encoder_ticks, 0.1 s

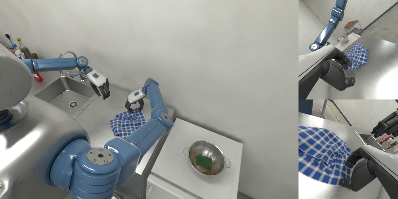R joints 57 7 -66 46 92 -81 -96, 754 33 98, 0 1 -100, -56 83 1, 51, tips 21 30 176, 33 102 178, 8 103 178, -14 57 94, -30 55 84. L joints 63 58 -80 91 123 -61 -80, 660 271 232, -3 -17 -98, 9 98 -17, 43, tips 21 -34 177, 34 -99 178, 9 -99 178, -14 -57 94, -30 -56 84. Torso joints 636. Camera -10 -437 1149, 63 29 -72, 45 -89 3
2697,2132,1300,2574,3091,1125,957,51,21,30,176,33,102,178,8,103,178,-14,57,94,-30,55,84,2760,2705,1141,3079,3445,1352,1139,43,21,-34,177,34,-99,178,9,-99,178,-14,-57,94,-30,-56,84,636

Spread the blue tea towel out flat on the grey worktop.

2692,2122,1301,2551,3086,1133,940,51,21,30,176,33,102,178,8,103,178,-14,58,93,-30,55,84,2760,2705,1142,3078,3446,1352,1139,43,22,-34,177,34,-99,178,9,-99,177,-14,-58,93,-30,-56,84,636
